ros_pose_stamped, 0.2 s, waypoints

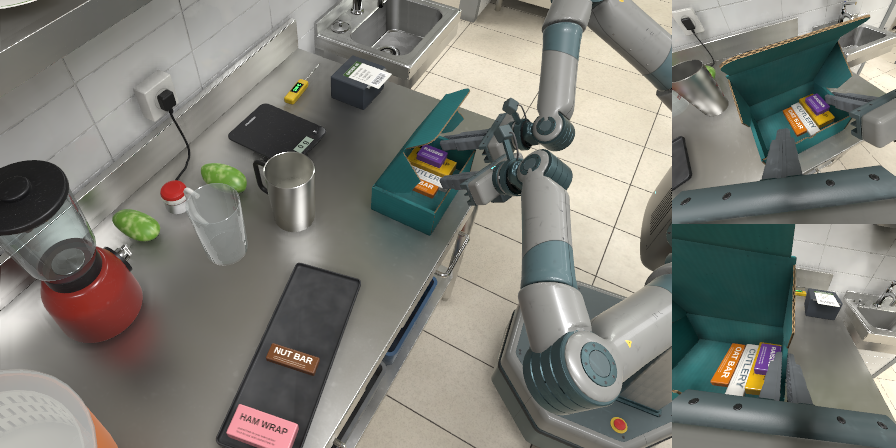R 619 14 72, 84 -10 -54, -12 -99 0, 9. L 572 195 131, 65 -32 -68, -44 -90 0, 0. Base. Camera 459 981 968, 27 -55 -79, -91 -42 -1
right_pose: {position: {x: 0.6189, y: 0.0142, z: 0.0718}, orientation: {x: 0.875, y: -0.051, z: 0.481, w: 0.028}}
right_gripper: {position: 0.0092}
left_pose: {position: {x: 0.5717, y: 0.1947, z: 0.1306}, orientation: {x: 0.894, y: -0.206, z: 0.387, w: 0.091}}
left_gripper: {position: 0.0000}
base: {forward: 0.0000, left: 0.0000, turn_left: 0.000}

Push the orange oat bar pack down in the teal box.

right_pose: {position: {x: 0.6190, y: 0.0143, z: 0.0717}, orientation: {x: 0.875, y: -0.049, z: 0.481, w: 0.028}}
right_gripper: {position: 0.0075}
left_pose: {position: {x: 0.5785, y: 0.1896, z: 0.1255}, orientation: {x: 0.914, y: -0.115, z: 0.386, w: 0.048}}
left_gripper: {position: 0.0044}
base: {forward: -0.0002, left: 0.0000, turn_left: 0.000}
